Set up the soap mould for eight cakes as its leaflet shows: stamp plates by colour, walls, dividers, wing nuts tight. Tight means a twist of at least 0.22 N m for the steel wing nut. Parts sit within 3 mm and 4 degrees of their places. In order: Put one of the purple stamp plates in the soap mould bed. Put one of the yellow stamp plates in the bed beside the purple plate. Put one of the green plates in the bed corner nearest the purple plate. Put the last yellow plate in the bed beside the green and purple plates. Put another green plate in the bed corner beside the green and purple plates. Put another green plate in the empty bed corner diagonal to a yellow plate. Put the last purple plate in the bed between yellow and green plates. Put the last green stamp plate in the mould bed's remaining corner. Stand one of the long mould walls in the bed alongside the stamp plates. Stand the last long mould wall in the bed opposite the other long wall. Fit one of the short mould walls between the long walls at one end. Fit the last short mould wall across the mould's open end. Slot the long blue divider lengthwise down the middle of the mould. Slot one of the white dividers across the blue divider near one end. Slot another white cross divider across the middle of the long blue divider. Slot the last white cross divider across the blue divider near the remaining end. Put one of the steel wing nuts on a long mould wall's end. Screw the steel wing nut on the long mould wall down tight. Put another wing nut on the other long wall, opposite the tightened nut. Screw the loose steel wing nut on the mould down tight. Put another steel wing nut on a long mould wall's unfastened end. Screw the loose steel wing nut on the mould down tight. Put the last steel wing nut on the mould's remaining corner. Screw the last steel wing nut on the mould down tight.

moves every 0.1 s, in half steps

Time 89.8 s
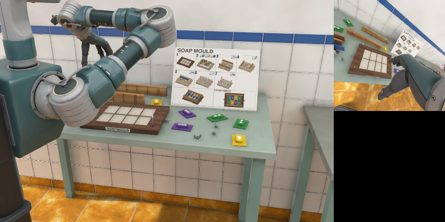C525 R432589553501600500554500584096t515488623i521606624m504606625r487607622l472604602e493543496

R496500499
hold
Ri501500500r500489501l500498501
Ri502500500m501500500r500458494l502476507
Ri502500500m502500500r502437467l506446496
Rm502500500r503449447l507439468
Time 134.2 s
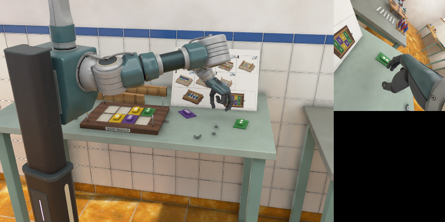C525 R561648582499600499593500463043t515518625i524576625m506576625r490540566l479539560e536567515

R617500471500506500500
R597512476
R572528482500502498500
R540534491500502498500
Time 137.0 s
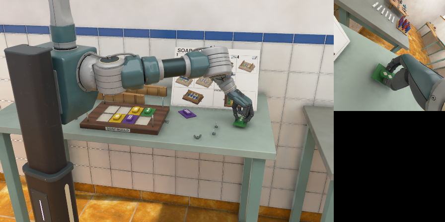C525 R581658577499600499592500460021t515529624i524565625m507565625r490540562l479540556e538576513

R476426498r500500497
R447416499498498500500r500501497l500500498
R419424500498496500500
R392448502498494500500t501516495r500501497l500500498e498466489
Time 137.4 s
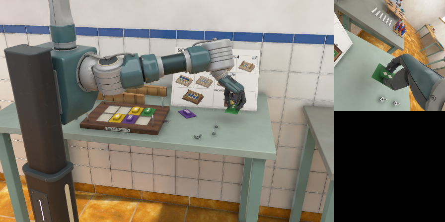C525 R568642577500600499592499462021t515529625i524565625m506565625r490541559l479540553e538568508

R378474501498494500500
R372492502496492499500
R372500502496492499500r500501499l500501499
R370500502496494499500
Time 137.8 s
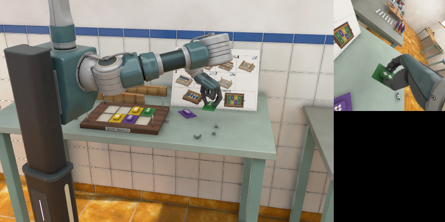C525 R542640577502600497594498467021t515529624i524565625m506565625r490542557l478541552e537565511

R368500502496494499500
R368502502496494499500r500501499l500501499
R370502502498494500500e475494565
R370502502498494500500e470492570
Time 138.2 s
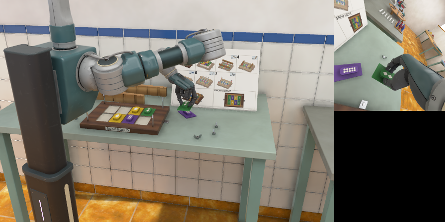C525 R516640578503600496596496471021t515529624i524565625m506565625r490543556l478542551e533564522

R368500502498492500500e453478583
R368502502496492499500e444476588
R368502502496494499500e430468591
R370510500496494499500e424480590
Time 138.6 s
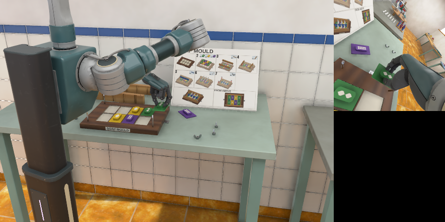C525 R489641579505600494597494476021t515529624i524565625m506565625r490543556l478542551e522558540

R378520499498494500500e414482587
R409544499498496500500e425504572
R443560500
R474556500
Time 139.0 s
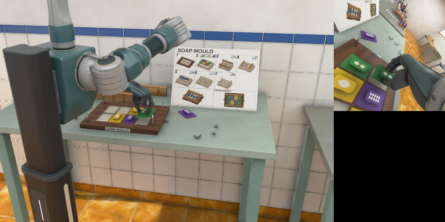C525 R473650579506600493597493479021t515529624i524565625m506565625r490543556l478542551e507559556

R490538498e500538510
R498518498e510526500
hold
R496498501
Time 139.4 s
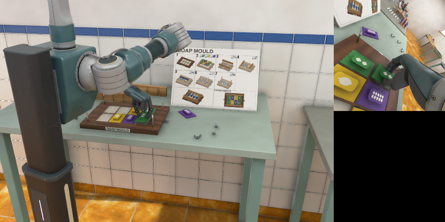C525 R473654578505600494597493479021t515529624i524565625m506565625r490543556l478542551e507565557

R496498501500498500500
hold
hold
R496504499
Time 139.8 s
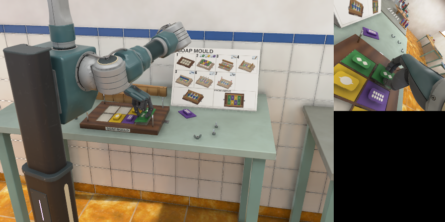C525 R473654579505600494598493480021t515529624i524565625m506565625r490543556l478542551e507564557

R496508499
R496510499
R498508500
R496504501
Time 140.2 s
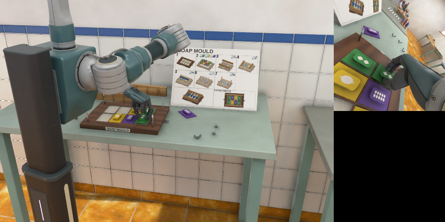C525 R473656579505600493598493480021t515529624i524565625m506565625r490543556l478542551e506566558

hold
R496500501
R496500501
R498502502502500500500t501515496m500490496
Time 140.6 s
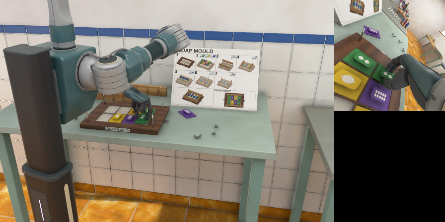C525 R472656579505600494598493480021t515529624i524565625m506565625r490543556l478542551e506566558

R498506500504500503500
R500508498507500505500
R501508496511500508500
R498506498
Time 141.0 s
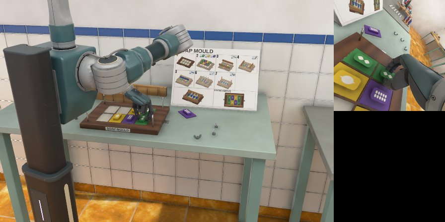C525 R473657579501600499598499479021t515529624i524565625m506565625r490543556l478542551e508566556

R498502500504500503500
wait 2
Rt501508498i499496499m500495498
Rt500501500i500499500m500499500
Rt500499500i500501500m500501500
Rt500498500i500502500m500502500
Rt500498500i500502500m500502500
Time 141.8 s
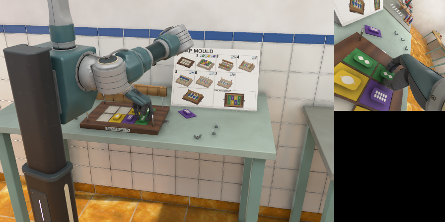C525 R473657579501600500598499479025t515527625i524567626m506567625r490543556l478542551e509567556

Rt500497500i500503500m500502500
R498500498m500502500
Rt500498500i500501500
Rr500498503l500499501
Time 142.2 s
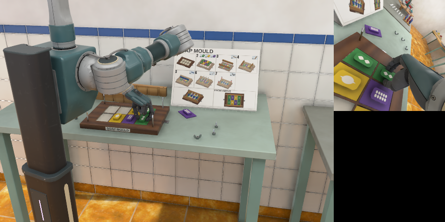C525 R473658579500600500598500479030t515525625i524570626m506569625r490543556l478542551e509567556

Rr500497503
R498492500t500495500i500504500m500504500r500498506l501498505
R496476499t500493500i500506500m500506500l501499504
R496452499r500500503
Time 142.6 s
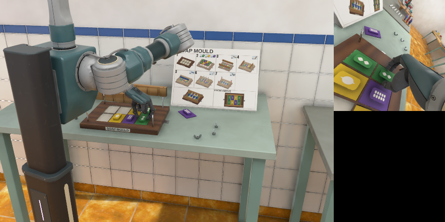C525 R473654579500600500598499479039t515520625i524574626m506574625r490540562l479540555e509565555

R496428497r500500502l500500502
R498424498r500500502
R498442500r500500502l500500502
R498466500r500500502l500500502
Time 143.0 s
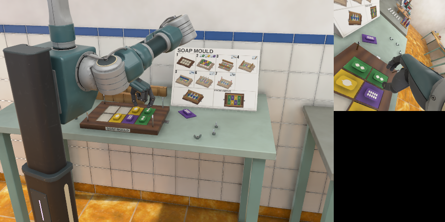C525 R473641579500600500598500479043t515518625i524575626m506576625r490540564l478540557e511557552

R496486499r500500502
Rl500500502
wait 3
Rl501499500
hold
hold
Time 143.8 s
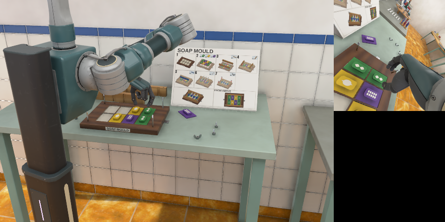C525 R473640579501600500598499479043t515517625i524575626m506576625r490540566l479539559e511556551

B500503502
B501512508
R496500499 B502525516
B503539525
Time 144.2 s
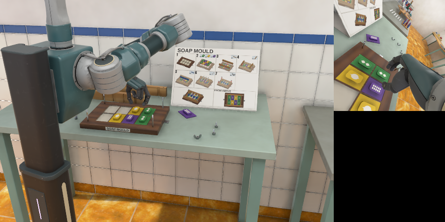C525 R465640584500600500598500482043t515517625i524575626m506576625r490540566l479539559e506556556

B503549532
B503557536
B503561539
B503563540
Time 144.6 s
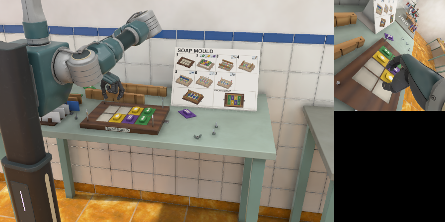C525 R433640601501600500600499493043t515517625i524575626m506576625r490540566l479539559e479556577

B503560539
B503555536
B503547531
B503537524
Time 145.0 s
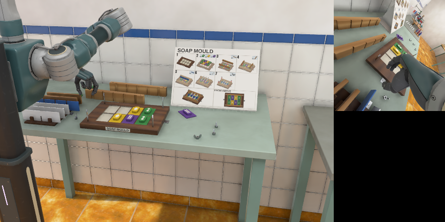C525 R403640614501600500600499503043t515517625i524575626m507576625r490540566l479539559e450556594

B502525516
B501512507
hold
hold
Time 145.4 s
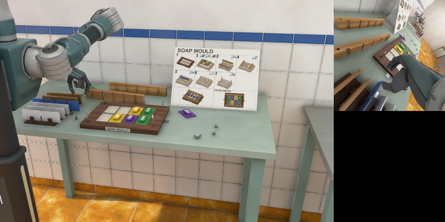C525 R397640616501600500600499505043t515517625i524575626m506576625r490540566l479539559e441556599

hold
hold
hold
R494500499
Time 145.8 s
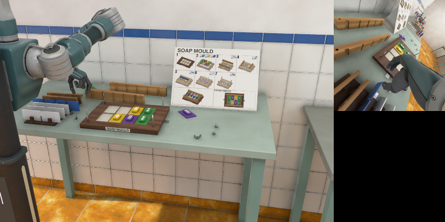C525 R397640616501600500600499505043t515517625i524575626m506576625r490540566l479539559e441556599

hold
hold
R498486500
R497474508500498500500e493468493
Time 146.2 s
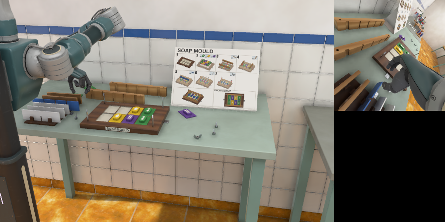C525 R397639616501600500600499505043t515517625i524575626m506576625r490540566l479539559e441555599

R494468535500492500500e485454491
R488472569500486500500e480468499
R487482599500480500500
R486492619500476500500
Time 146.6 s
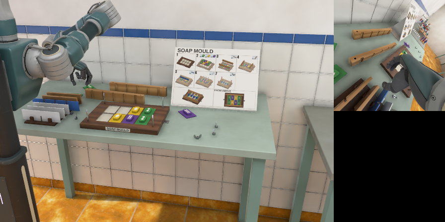C525 R395634633500600499599500516043t515517625i524575626m506576625r490540566l479539559e437549599

R486498628502474500500e476528520
R486498628502472500500
R486498628502472500500
R484498627502474500500
